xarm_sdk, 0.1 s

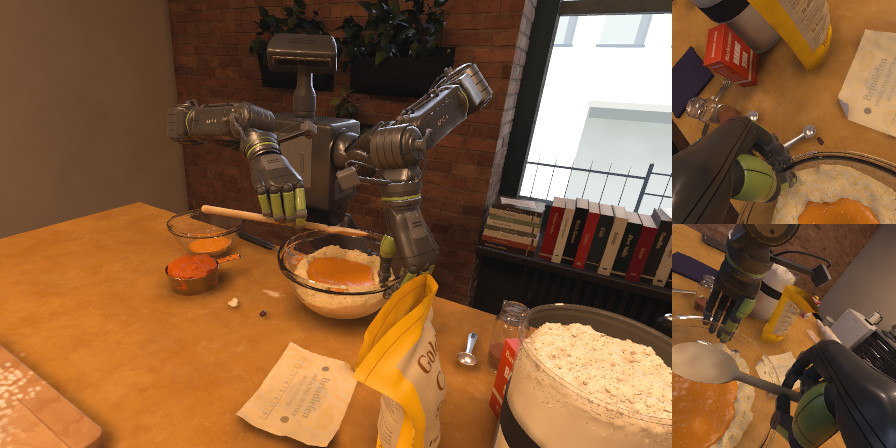R 472 309 155, 5 26 -96, 56 79 24, 0, tips 18 37 105, 19 56 106, 6 45 62, -10 43 56, -22 42 51. L 442 472 89, -13 -36 -92, -32 -87 38, 2, tips 15 -41 125, 21 -58 126, 4 -59 125, -13 -57 122, -28 -53 110. Camera 964 674 410, -81 -47 -36, -52 86 4
right.set_servo_cartesian([471.9, 308.6, 155.5, 166.0, -6.2, 146.0])
right.set_gripper_position(0)
right.move_thumb(18.2, 36.8, 105.0)
right.move_index(18.8, 55.8, 106.2)
right.move_middle(6.4, 45.1, 62.2)
right.move_ring(-9.8, 43.1, 55.6)
right.move_little(-21.8, 41.9, 50.7)
left.set_servo_cartesian([441.7, 471.9, 89.1, 157.7, -0.2, -20.3])
left.set_gripper_position(18)
left.move_thumb(15.0, -41.4, 124.5)
left.move_index(21.2, -57.7, 125.7)
left.move_middle(4.1, -59.1, 125.4)
left.move_ring(-12.8, -56.6, 121.7)
left.move_little(-28.0, -53.5, 109.8)

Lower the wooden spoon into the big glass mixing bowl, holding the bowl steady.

right.set_servo_cartesian([464.3, 323.1, 122.1, 165.6, -6.3, 148.0])
right.move_thumb(21.1, 56.6, 92.5)
right.move_index(23.9, 36.0, 90.5)
right.move_middle(6.4, 45.2, 62.2)
right.move_ring(-9.9, 43.4, 55.4)
right.move_little(-21.1, 41.0, 51.3)
left.set_servo_cartesian([441.7, 471.7, 89.4, 157.7, -0.2, -20.2])
left.set_gripper_position(0)
left.move_thumb(16.0, -50.4, 120.5)
left.move_index(20.2, -47.7, 122.7)
left.move_middle(4.1, -55.1, 123.4)
left.move_ring(-12.8, -54.6, 120.7)
left.move_little(-27.7, -52.9, 109.7)
